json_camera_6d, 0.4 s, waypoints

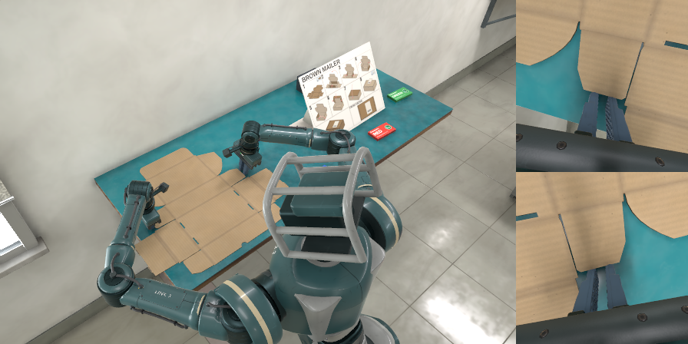R -54 -9 1566, -15 61 78, -65 -66 39, 12. L -362 173 1387, -8 56 82, 61 68 -40, 12. Base. Camera 1128, 0 -70 -71
{"right": {"position": [-0.054, -0.009, 1.566], "rotation": [-0.748, 0.445, -0.493, -0.646, -0.659, 0.386], "gripper": 0.012}, "left": {"position": [-0.362, 0.173, 1.387], "rotation": [0.791, -0.466, 0.397, 0.606, 0.685, -0.405], "gripper": 0.012}, "base": [0.000, 0.000, 0.000]}

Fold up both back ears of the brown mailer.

{"right": {"position": [-0.055, -0.012, 1.561], "rotation": [-0.747, 0.298, -0.594, -0.607, -0.670, 0.428], "gripper": 0.012}, "left": {"position": [-0.360, 0.169, 1.383], "rotation": [0.761, -0.588, 0.274, 0.646, 0.649, -0.403], "gripper": 0.012}, "base": [0.000, 0.000, 0.000]}
